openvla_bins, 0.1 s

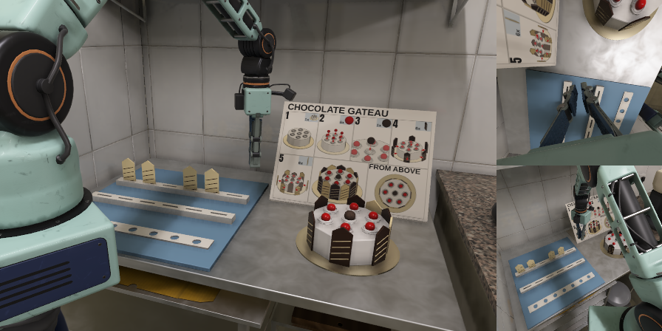R 16 -18 943, -2 94 34, 11 34 -93, 12. Base. Camera 1251, 2 -94 -33

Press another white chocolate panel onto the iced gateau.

108 124 140 127 144 133 22 128 128 128
